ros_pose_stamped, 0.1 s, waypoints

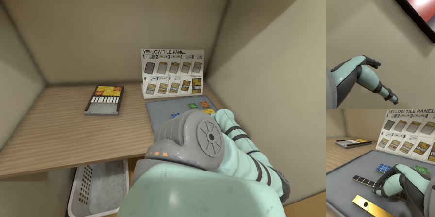R -4 -578 857, 53 33 -78, 53 -85 0, 4, tips 14 27 105, 13 51 106, 6 36 62. L 346 286 990, 79 -59 17, -55 -80 -25, 81, tips 13 10 103, 18 -89 104, 3 -89 105. Base. Head -78 41. Camera 58 -82 1401, 9 -74 -67, -97 -21 10
right_pose: {position: {x: -0.0038, y: -0.5779, z: 0.8566}, orientation: {x: -0.907, y: -0.258, z: -0.321, w: 0.092}}
right_gripper: {position: 0.0038}
right_thumb: {thumb_x: 0.0137, thumb_y: 0.0270, thumb_z: 0.1047}
right_index: {index_x: 0.0135, index_y: 0.0507, index_z: 0.1059}
right_middle: {middle_x: 0.0056, middle_y: 0.0362, middle_z: 0.0615}
left_pose: {position: {x: 0.3464, y: 0.2862, z: 0.9900}, orientation: {x: 0.578, y: -0.282, z: 0.751, w: 0.148}}
left_gripper: {position: 0.0806}
left_thumb: {thumb_x: 0.0127, thumb_y: 0.0103, thumb_z: 0.1033}
left_index: {index_x: 0.0178, index_y: -0.0890, index_z: 0.1043}
left_middle: {middle_x: 0.0034, middle_y: -0.0895, middle_z: 0.1053}
base: {forward: 0.0000, left: 0.0000, turn_left: 0.000}
head: {pan: -1.360, tilt: 0.715}

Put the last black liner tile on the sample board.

right_pose: {position: {x: -0.0039, y: -0.5777, z: 0.8556}, orientation: {x: -0.908, y: -0.252, z: -0.324, w: 0.089}}
right_gripper: {position: 0.0000}
right_thumb: {thumb_x: 0.0136, thumb_y: 0.0406, thumb_z: 0.1000}
right_index: {index_x: 0.0153, index_y: 0.0353, index_z: 0.1001}
right_middle: {middle_x: 0.0056, middle_y: 0.0361, middle_z: 0.0589}
left_pose: {position: {x: 0.3466, y: 0.2852, z: 0.9903}, orientation: {x: 0.578, y: -0.282, z: 0.752, w: 0.149}}
head: {pan: -1.359, tilt: 0.716}
